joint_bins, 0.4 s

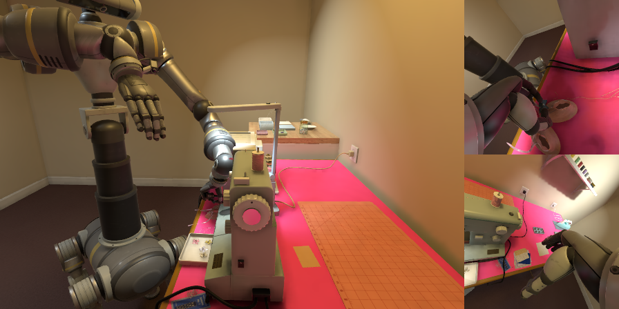R joints 84 32 -90 98 -130 74 -108, 594 -65 1142, 0 0 -100, 100 0 0, 81, tips 13 -10 103, 18 89 104, 3 90 105, -11 90 102, -24 88 86. L joints 31 29 -57 61 62 -95 -146, 386 251 782, 7 9 -99, 99 15 8, 6, tips 15 -25 91, 15 -51 91, 5 -37 57, -8 -35 51, -18 -34 46. Torso joints 381. Camera 1102 -279 1246, -72 63 -29, 66 75 -1

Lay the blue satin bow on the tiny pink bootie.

128 128 128 128 128 128 128 255 128 128 128 128 128 128 128 128 128 128 128 128 128 128 128 128 121 127 112 125 137 123 8 128 128 128 128 128 128 128 128 128 128 128 128 128 128 128 128
